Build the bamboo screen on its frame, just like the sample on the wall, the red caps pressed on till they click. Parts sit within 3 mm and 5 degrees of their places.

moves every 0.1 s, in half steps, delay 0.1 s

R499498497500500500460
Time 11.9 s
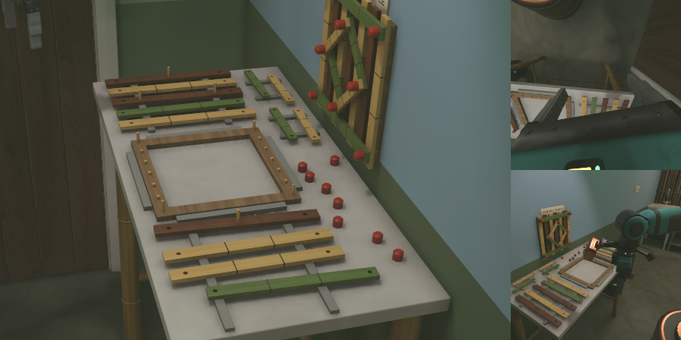C531 R394664631500600500441500581110

R510500499500500500460
R527506501500502500460
R553514507500506500460
R577522514500508500476
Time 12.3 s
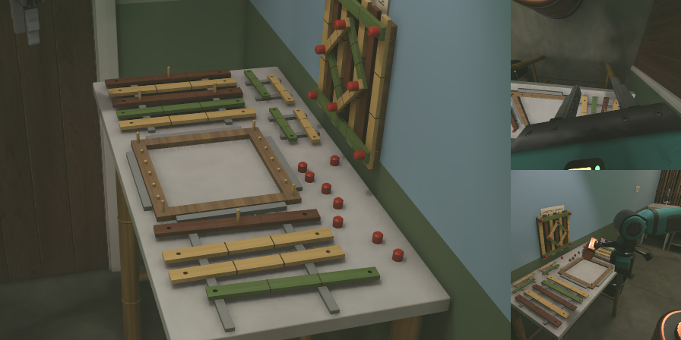C531 R396665631500600500442500581047

R602528519500512500500
R617532521500514500500
R628536522501516498500
R631538521501518498500
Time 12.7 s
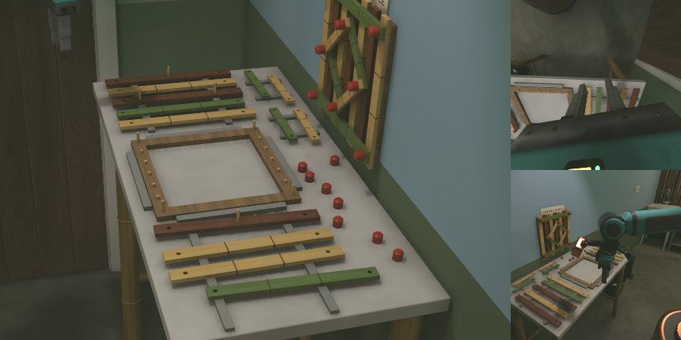C531 R414670634499600500447500585033

R631538521501518498500
R631538521500518500500
R631538521501518498500
R630540523501518498500
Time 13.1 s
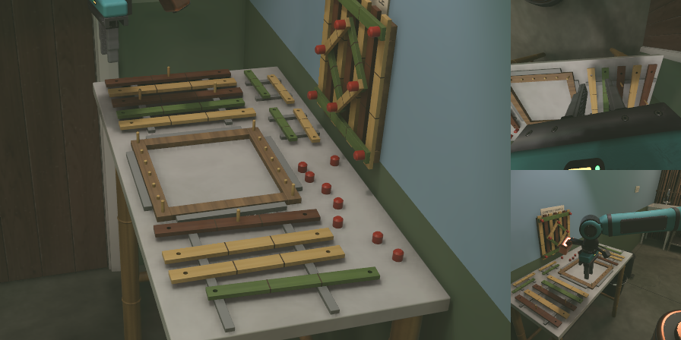C531 R436677638499600500457500590033

R630542523501518498500
R628544522501516498500
R617542521500514500500
R600538515498510499500
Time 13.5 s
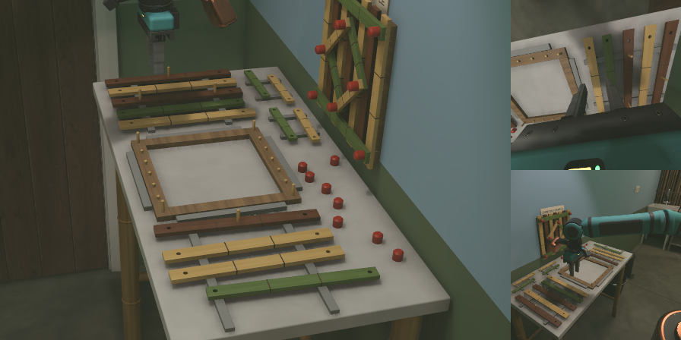C531 R459685642500600500466500594033

R572530511499508497500
R547520506
R526510503501504498500
hold
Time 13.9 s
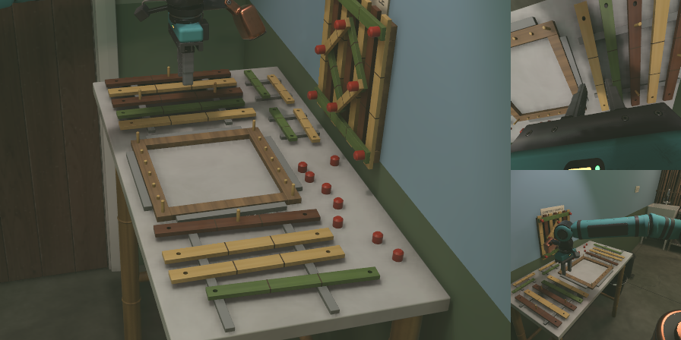C531 R471690644500600500471500596033

hold
hold
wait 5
R498496496
hold
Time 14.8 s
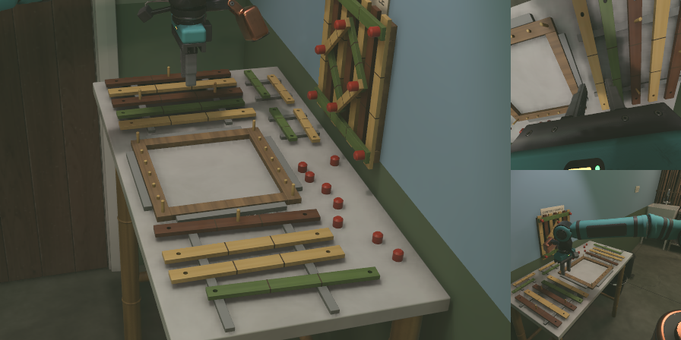C531 R472690645500600500471500596033

hold
hold
R498502499
R499526497
R499558497
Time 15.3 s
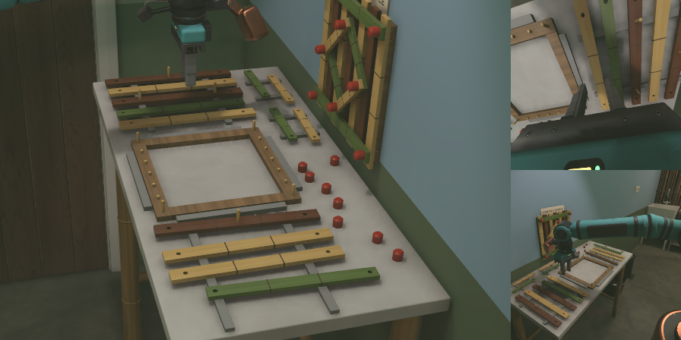C531 R472690644500600500471500596033

R499586497
R498598499
R498588499
R499570497
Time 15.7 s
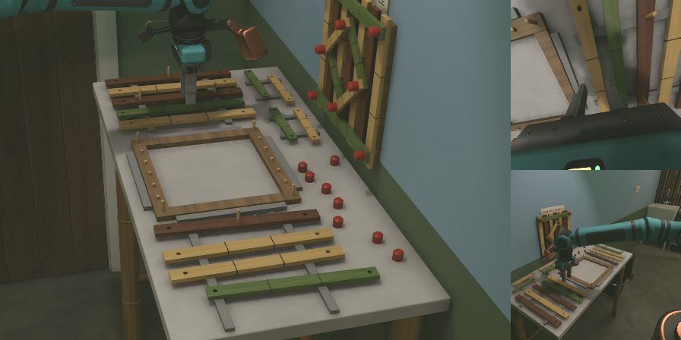C531 R472703644500600500471500596033

R499542497
hold
hold
hold
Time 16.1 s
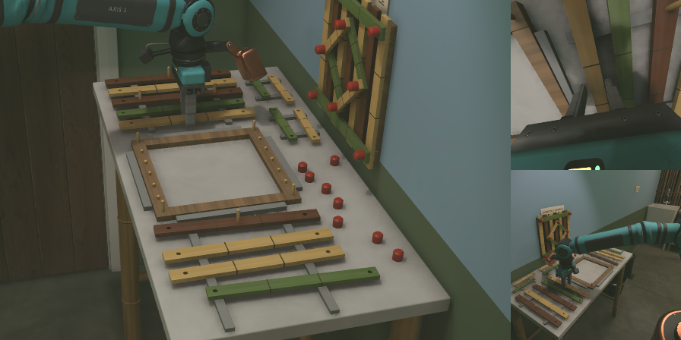C531 R472713644500600500471500596033

R498496499500500500467
hold
hold
hold
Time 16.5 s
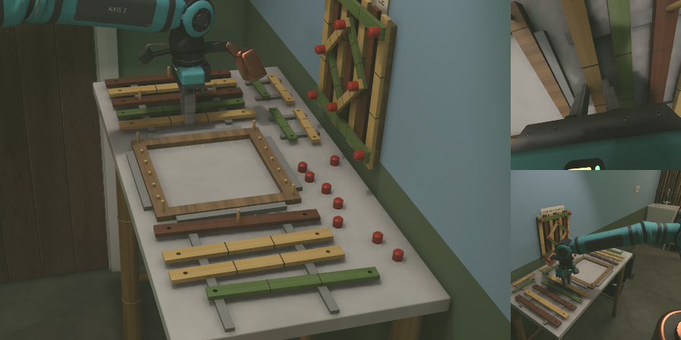C531 R472713644500600500471500596025

R499494497
R499480497
R499460497
R500432496
R503412486
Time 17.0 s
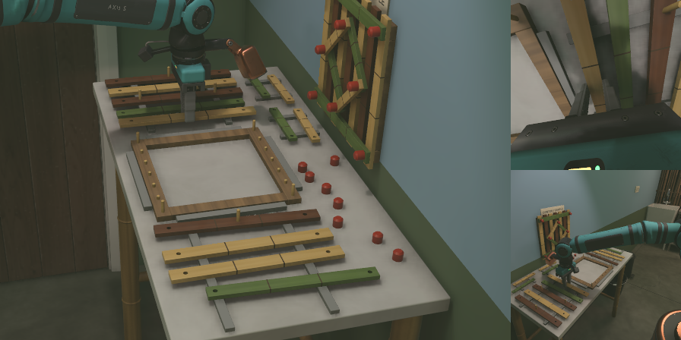C531 R472710644500600500471500596025

R513410457
R522424425
R525452411
R525476415
